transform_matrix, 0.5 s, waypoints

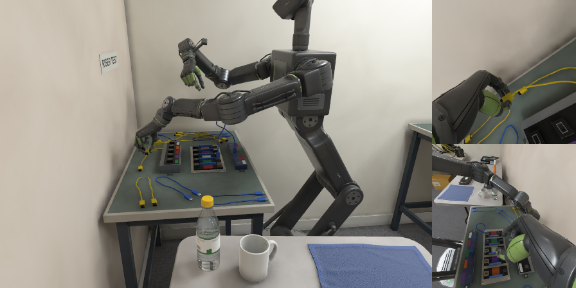R 422 -146 331, -45 17 -88, 45 89 -6, 16, tips 15 25 124, 15 69 125, 6 43 74, -10 40 66, -22 39 60. L 663 35 107, 6 -5 -100, -100 6 -7, 12, tips 15 -32 124, 24 -60 125, 6 -60 125, -10 -42 56, -22 -42 51. Base. Camera 500 1186 553, -10 -93 -35, -99 11 -1
right matrix: -0.773 0.446 -0.451 0.422 0.417 0.893 0.169 -0.146 0.478 -0.058 -0.876 0.331; gripper: 0.016; thumb: 0.015 0.025 0.124; index: 0.015 0.069 0.125; middle: 0.006 0.043 0.074; ring: -0.010 0.040 0.066; little: -0.022 0.039 0.060
left matrix: -0.060 -0.996 0.063 0.663 -0.997 0.057 -0.048 0.035 0.045 -0.066 -0.997 0.107; gripper: 0.012; thumb: 0.015 -0.032 0.124; index: 0.024 -0.060 0.125; middle: 0.006 -0.060 0.125; ring: -0.010 -0.042 0.056; little: -0.022 -0.042 0.051
base: 0.000 0.000 0.000

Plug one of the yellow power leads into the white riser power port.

right matrix: -0.606 0.707 -0.366 0.442 0.709 0.688 0.154 -0.044 0.361 -0.166 -0.918 0.273; index: 0.015 0.068 0.125; middle: 0.006 0.044 0.075; little: -0.021 0.039 0.059
left matrix: -0.085 -0.983 0.165 0.679 -0.988 0.061 -0.143 0.070 0.130 -0.175 -0.976 0.222; gripper: 0.000; thumb: 0.017 -0.045 0.121; index: 0.023 -0.054 0.123; middle: 0.006 -0.054 0.123; ring: -0.011 -0.043 0.055; little: -0.021 -0.041 0.052
